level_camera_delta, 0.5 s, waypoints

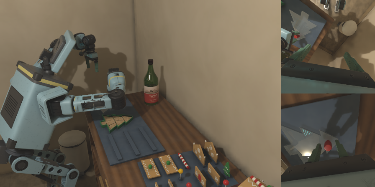R -200 809 1582, 0 100 0, 91 0 41, 46. L -372 610 1715, 0 100 0, -65 0 76, 110. Base. Camera 855, -1 43 90, 100 3 0

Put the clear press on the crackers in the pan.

R500506500500500500467 L500500500 B500500500
